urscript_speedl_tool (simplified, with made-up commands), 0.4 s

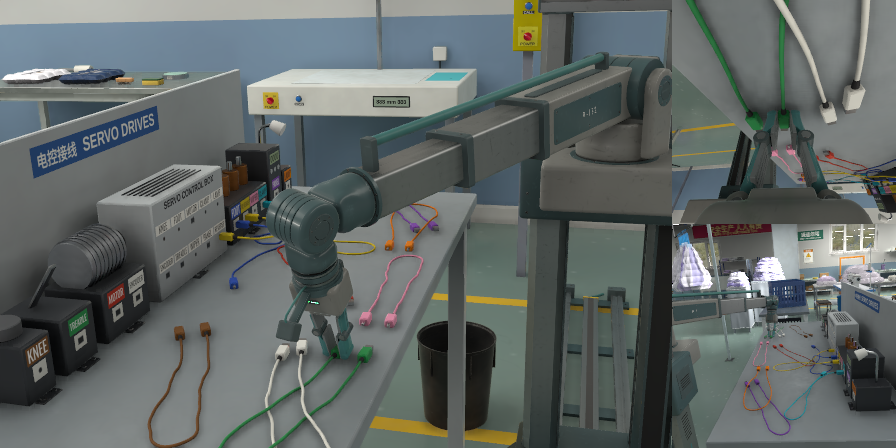R -18 517 1084, 16 93 34, -90 0 43, 14. Base. Camera 537, -1 30 96, 100 4 0

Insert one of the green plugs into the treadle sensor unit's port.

speedl(in_tool([-0.018, 0.028, -0.089, -0.05, 0.00, -0.12]), a=5)
rq_move(255)
set_base([0.000, 0.000, 0.000])
